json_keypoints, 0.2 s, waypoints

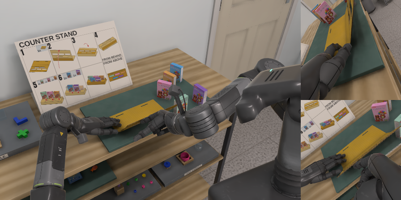R 452 166 127, 30 81 -51, 82 -49 -29, 72, tips 15 -12 123, 15 106 124, 6 43 75, -10 40 66, -21 39 60. L 584 282 -14, 5 -9 -99, -39 92 -10, 31, tips 55 -104 75, 28 -143 94, 3 -157 98, -18 -146 96, -39 -120 88. Base. Camera -110 377 697, 73 -32 -60, -40 -92 0
{"right": {"points": [416.0, 69.5, 188.3, 414.7, 188.9, 140.9, 490.0, 143.6, 113.8], "thumb": [15.1, -12.3, 123.0], "index": [14.9, 105.9, 123.6], "middle": [6.5, 43.3, 74.5], "ring": [-10.1, 40.1, 66.0], "little": [-21.1, 39.2, 59.8]}, "left": {"points": [577.9, 292.4, 105.8, 573.6, 305.1, -16.2, 593.6, 258.1, -11.0], "thumb": [55.3, -103.6, 74.7], "index": [28.0, -142.9, 94.0], "middle": [3.5, -156.9, 97.6], "ring": [-18.1, -145.8, 96.5], "little": [-39.3, -120.4, 88.5]}, "base": [0.0, 0.0, 0.000]}

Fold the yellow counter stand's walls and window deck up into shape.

{"right": {"points": [460.5, 72.2, 218.4, 445.9, 186.0, 160.4, 527.8, 148.7, 140.0], "thumb": [14.9, -12.0, 123.1], "index": [15.8, 107.6, 123.0], "middle": [6.6, 43.0, 74.4], "ring": [-10.7, 39.6, 66.4], "little": [-20.8, 39.3, 59.8]}, "left": {"points": [578.7, 289.1, 99.0, 574.3, 299.1, -21.9, 588.2, 265.6, -19.7], "index": [27.9, -142.3, 96.2], "middle": [6.5, -145.9, 109.6], "ring": [-16.1, -142.8, 99.5], "little": [-40.0, -123.1, 84.9]}, "base": [0.0, -0.3, 0.000]}
